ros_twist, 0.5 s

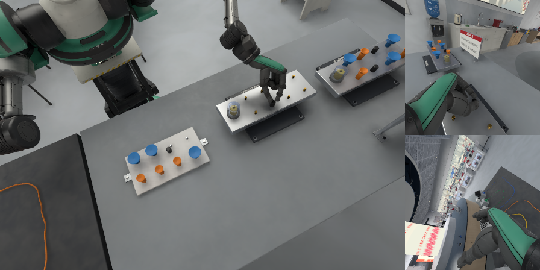R 424 -485 493, 95 -30 10, -26 -91 -32, 96, tips 15 -12 123, 21 106 124, 4 106 125, -13 107 122, -28 104 102. L 607 385 99, 63 -27 -73, -42 -91 -2, 0, tips 15 -35 124, 16 -56 126, 6 -43 74, -10 -40 66, -21 -39 60. Base. Camera 850 22 665, -41 17 -90, 53 85 -8

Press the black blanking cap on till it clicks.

right_twist: {linear: {x: 0.000, y: 0.000, z: 0.000}, angular: {x: 0.00, y: 0.00, z: 0.00}}
right_gripper: {position: 0.096}
right_thumb: {thumb_x: 0.000, thumb_y: 0.000, thumb_z: 0.000}
right_index: {index_x: 0.000, index_y: 0.000, index_z: 0.000}
right_middle: {middle_x: 0.000, middle_y: 0.000, middle_z: 0.000}
right_ring: {ring_x: 0.000, ring_y: 0.000, ring_z: 0.000}
right_little: {little_x: 0.000, little_y: 0.000, little_z: 0.000}
left_twist: {linear: {x: -0.001, y: -0.001, z: -0.033}, angular: {x: 0.00, y: 0.00, z: 0.00}}
left_gripper: {position: 0.000}
left_thumb: {thumb_x: 0.000, thumb_y: -0.010, thumb_z: 0.000}
left_index: {index_x: 0.001, index_y: 0.003, index_z: -0.001}
left_middle: {middle_x: 0.000, middle_y: 0.000, middle_z: 0.000}
left_ring: {ring_x: 0.000, ring_y: 0.000, ring_z: 0.000}
left_little: {little_x: 0.000, little_y: 0.000, little_z: 0.000}
cmd_vel: {linear: {x: 0.000, y: 0.000}, angular: {z: 0.000}}
